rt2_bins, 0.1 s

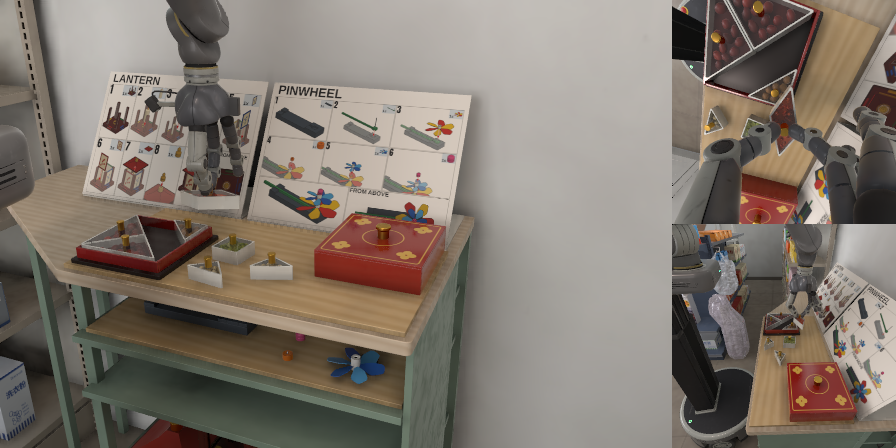R 524 -142 130, -3 0 -100, 99 11 -3, 9, tips 0 -16 176, 30 98 175, 0 15 178, -30 95 176. Camera -474 -620 480, 90 21 -37, 23 -97 0

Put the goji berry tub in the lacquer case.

0 127 146 128 129 129 108 255 128 128 128 128 128 128 128 128 128 128 128 128
